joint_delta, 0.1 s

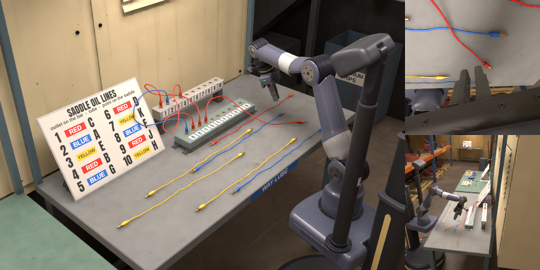R joints 4 39 52 -14 106 -40, 529 -88 982, -32 -21 -92, 56 -83 0, 11. Torso joints 368. Base. Camera -729 1206 1937, 68 -49 -54, -59 -81 0

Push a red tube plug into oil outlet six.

R483502572414470430513 B500500500
